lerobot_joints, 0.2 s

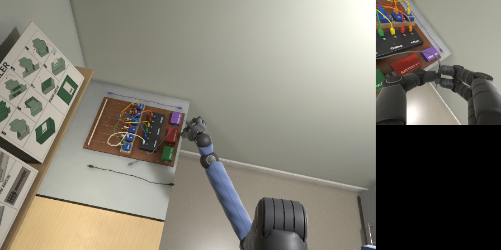R joints -12 4 55 115 9 -63 67, 353 -886 170, 27 -72 -65, -65 -63 43, 4, tips 0 -14 158, 15 11 160, -15 13 160. Torso joints 935. Base. Camera 391 41 1557, -1 -56 -83, -98 -16 12
{"j1.pos": -11.6, "j2.pos": 3.8, "j3.pos": 55.0, "j4.pos": 115.1, "j5.pos": 9.0, "j6.pos": -63.5, "j7.pos": 66.8, "grip.pos": 2, "thumb_x.pos": 0.0, "thumb_y.pos": -14.0, "thumb_z.pos": 158.4, "index_x.pos": 15.2, "index_y.pos": 11.2, "index_z.pos": 159.6, "middle_x.pos": -15.2, "middle_y.pos": 13.2, "middle_z.pos": 159.7, "t1.pos": 935.0, "forward.pos": 0.0, "left.pos": 0.0, "turn_left.pos": 0.0}

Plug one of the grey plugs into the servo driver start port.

{"j1.pos": -10.3, "j2.pos": 1.4, "j3.pos": 59.8, "j4.pos": 110.0, "j5.pos": -3.9, "j6.pos": -42.3, "j7.pos": 74.6, "grip.pos": 0, "thumb_x.pos": 0.0, "thumb_y.pos": -6.8, "thumb_z.pos": 154.2, "index_x.pos": 15.2, "index_y.pos": 5.3, "index_z.pos": 156.5, "middle_x.pos": -15.2, "middle_y.pos": 7.5, "middle_z.pos": 156.7, "t1.pos": 934.8, "forward.pos": 0.1, "left.pos": 0.0, "turn_left.pos": 0.0}
